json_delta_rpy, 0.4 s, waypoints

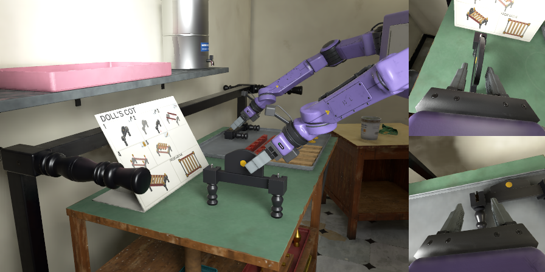R 604 -584 835, 67 -23 -71, -34 -94 -1, 63. L 547 189 899, 70 -25 -67, -34 -94 0, 42. Base. Camera 588 1091 1204, 10 -96 -25, -99 -10 -1

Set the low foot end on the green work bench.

{"right": {"position": {"x": 13.3, "y": -6.4, "z": -30.8}, "rotation": {"roll": -0.8, "pitch": 0.4, "yaw": 0.0}}, "left": {"position": {"x": -21.5, "y": 7.6, "z": 50.3}, "rotation": {"roll": -0.1, "pitch": -0.1, "yaw": 0.0}}}
